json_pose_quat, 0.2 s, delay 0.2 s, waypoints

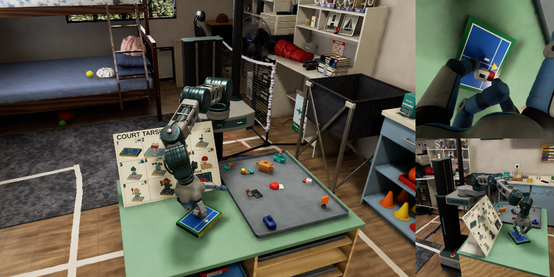R 631 -264 69, -8 27 -96, 97 24 -2, 37, tips 0 -25 164, 124 0 137, 0 32 163, 24 0 98. Base. Camera 1481 -499 839, -84 27 -47, 31 95 0
{"arm": {"position": [0.631, -0.264, 0.069], "rotation": [0.117, -0.609, -0.780, -0.081], "gripper": 0.037, "thumb": [0.000, -0.025, 0.164], "index": [0.124, 0.000, 0.137], "middle": [0.000, 0.032, 0.163], "ring": [0.024, 0.000, 0.098]}, "base": [0.000, 0.000, 0.000]}

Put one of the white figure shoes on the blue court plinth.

{"arm": {"position": [0.631, -0.264, 0.046], "gripper": 0.023, "thumb": [0.000, -0.021, 0.163], "middle": [0.000, 0.026, 0.161], "ring": [0.023, 0.000, 0.098]}, "base": [0.000, 0.000, 0.001]}
